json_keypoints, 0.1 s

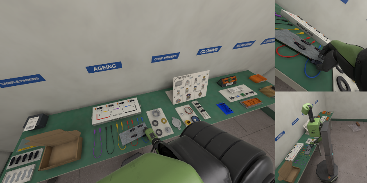R 287 -194 23, 34 2 -94, 94 -2 34, 25, tips 15 26 124, 24 67 125, 6 67 125, -10 40 66. Base. Camera 119 -34 857, 57 -28 -77, -44 -90 0
{"arm": {"points": [245.4, -196.5, 135.8, 265.4, -193.5, 15.4, 308.0, -194.5, 30.9], "thumb": [14.7, 26.3, 124.4], "index": [24.0, 66.7, 125.3], "middle": [6.2, 66.6, 125.1], "ring": [-10.0, 40.3, 66.0]}, "base": [0.0, 0.0, 0.000]}

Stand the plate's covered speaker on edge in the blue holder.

{"arm": {"points": [247.8, -196.1, 135.9, 267.6, -193.0, 15.4, 310.3, -194.0, 31.0], "thumb": [15.2, 26.6, 123.8], "index": [23.8, 66.6, 125.2], "middle": [6.3, 66.5, 125.2], "ring": [-10.0, 40.3, 66.1]}}
